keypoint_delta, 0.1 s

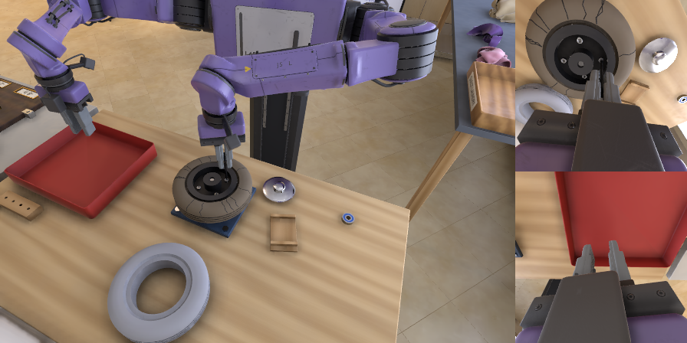R -429 465 573, 0 100 0, -98 0 21, 25. L -69 487 484, 0 100 0, 99 0 16, 8. Base. Camera 637, 1 73 68, 100 -2 0

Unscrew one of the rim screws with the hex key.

R500500500 L498500500489500484510500514 B500500500
